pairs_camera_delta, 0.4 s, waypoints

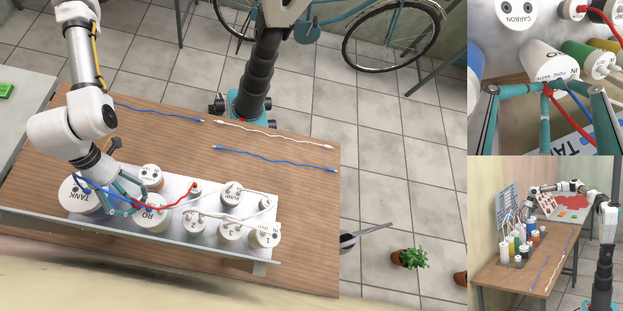R -270 137 682, 20 63 75, 70 44 -56, 10, tips 0 -10 198, 11 6 199, -10 5 198. Base. Camera 909, 13 -38 -92

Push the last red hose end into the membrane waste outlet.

position x=+0 y=+0 z=+1 rotation rx=+0.1 ry=+0.0 rz=+0.1 grip=+7 thumb thumb_x=+0 thumb_y=-2 thumb_z=+0 index index_x=+2 index_y=+2 index_z=+0 middle middle_x=-3 middle_y=+2 middle_z=+0 | base forward=+0 left=+0 turn_left=+0.0
